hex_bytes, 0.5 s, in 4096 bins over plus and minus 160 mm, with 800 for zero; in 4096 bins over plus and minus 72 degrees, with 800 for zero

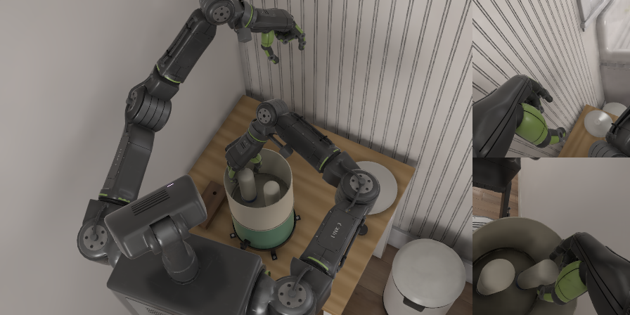R -126 1461 800, 0 100 -1, -88 -1 -47, 33, tips 15 14 124, 15 80 126, 6 44 74, -10 40 66, -21 39 60. L 6 1122 935, 24 96 -14, -91 17 -38, 33, tips 15 -14 124, 15 -80 126, 6 -43 74, -10 -40 66, -21 -39 60. Base. Camera 1771, -9 86 50, 99 10 0

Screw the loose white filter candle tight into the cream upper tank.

7FE8018068047FD8D0C7680285E8018007A98018008008008008008008008008007FB801800800800800A93800800800800800800800800800800800800800800800800800800
